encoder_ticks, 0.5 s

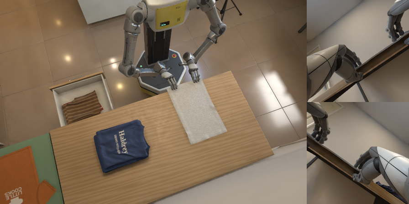R joints 33 30 -107 85 -73 -99 127, 476 -71 798, 91 9 -40, 39 9 92, 22, tips 16 32 134, 25 69 135, 6 73 135, -11 69 131. L joints 10 34 -73 86 -97 -73 128, 475 104 797, 91 -8 -40, -39 8 -92, 23, tips 15 -30 134, 25 -70 135, 7 -70 135, -12 -69 131. Torso joints 773. Base. Camera 1081 -469 2459, -31 11 -94, 33 94 0
2419,2388,827,3020,1219,926,3495,22,16,32,134,25,69,135,6,73,135,-11,69,131,2160,2431,1213,3029,942,1217,3502,23,15,-30,134,25,-70,135,7,-70,135,-12,-69,131,773,0,0,2048

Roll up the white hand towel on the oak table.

2426,2416,839,3096,1269,965,3463,10,17,38,134,25,61,135,6,63,135,-11,61,131,2150,2451,1227,3104,1020,1274,3435,10,16,-36,135,25,-61,135,7,-61,135,-12,-61,131,773,0,0,2048
